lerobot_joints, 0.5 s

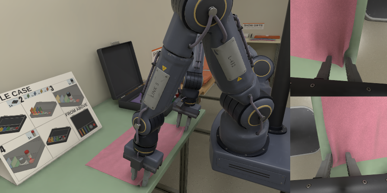R joints -19 53 24 125 -80 42 22, 317 7 21, 17 0 -98, 98 0 17, 30. L joints 44 22 7 129 -52 14 -81, 321 379 22, 18 0 -98, -98 1 -18, 30. Torso joints 569. Base. Camera 26 827 514, 47 -80 -37, -87 -49 -4
{"right_j1.pos": -19.5, "right_j2.pos": 52.6, "right_j3.pos": 24.4, "right_j4.pos": 125.1, "right_j5.pos": -80.3, "right_j6.pos": 41.9, "right_j7.pos": 22.4, "right_grip.pos": 27, "left_j1.pos": 43.8, "left_j2.pos": 21.7, "left_j3.pos": 6.6, "left_j4.pos": 128.6, "left_j5.pos": -51.8, "left_j6.pos": 14.5, "left_j7.pos": -81.5, "left_grip.pos": 27, "t1.pos": 569.1, "forward.pos": 0.0, "left.pos": 0.0, "turn_left.pos": 0.0}

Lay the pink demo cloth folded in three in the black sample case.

{"right_j1.pos": -20.1, "right_j2.pos": 50.0, "right_j3.pos": 26.4, "right_j4.pos": 126.7, "right_j5.pos": -77.3, "right_j6.pos": 43.0, "right_j7.pos": 21.8, "right_grip.pos": 27, "left_j1.pos": 47.9, "left_j2.pos": 17.8, "left_j3.pos": 10.6, "left_j4.pos": 130.4, "left_j5.pos": -47.6, "left_j6.pos": 16.4, "left_j7.pos": -86.3, "left_grip.pos": 27, "t1.pos": 569.1, "forward.pos": 0.0, "left.pos": 0.1, "turn_left.pos": 0.0}
